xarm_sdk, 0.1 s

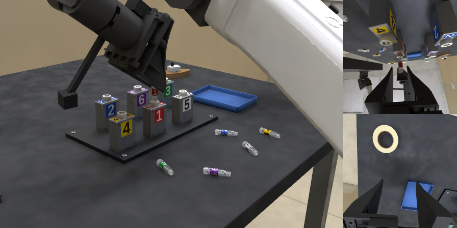R 397 -301 79, 2 0 -100, 1 100 0, 75. L 505 11 99, -23 -78 -59, 96 -28 0, 32. Camera 132 534 295, 50 -78 -36, -84 -55 2
right.set_servo_cartesian([397.4, -301.2, 79.2, 179.8, 1.3, 179.7])
right.set_gripper_position(850)
left.set_servo_cartesian([504.6, 10.9, 99.2, -180.0, 54.2, 73.5])
left.set_gripper_position(361)

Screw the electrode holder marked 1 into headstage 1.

right.set_servo_cartesian([397.5, -301.3, 79.2, 179.8, 1.3, 179.7])
left.set_servo_cartesian([503.4, 21.6, 110.1, -179.3, 54.5, 74.0])
left.set_gripper_position(508)
